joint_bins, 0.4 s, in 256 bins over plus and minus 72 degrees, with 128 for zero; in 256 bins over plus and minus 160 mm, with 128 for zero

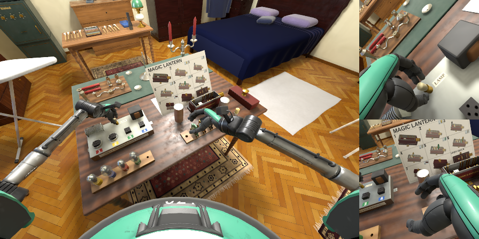R joints 17 55 -44 125 36 -36 78, 401 -66 208, 1 74 -67, 100 -2 -1, 52, tips 15 13 124, 24 80 125, 6 80 125, -10 40 66, -21 39 60. L joints 21 43 -25 84 28 -55 35, 533 350 88, -1 -1 -100, -97 -26 1, 25, tips 15 -27 124, 24 -68 125, 6 -66 125, -10 -41 63, -21 -39 57. Torso joints 369. Base. Head 0 50. Camera 75 -21 643, 63 1 -78, 0 -100 -1

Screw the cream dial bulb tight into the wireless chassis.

128 128 128 128 128 128 128 139 128 128 128 128 128 128 128 128 128 128 128 128 128 128 128 144 96 133 108 78 75 202 65 128 128 128 128 128 128 128 128 128 128 128 128 128 128 128 128 128 128 128 128 128
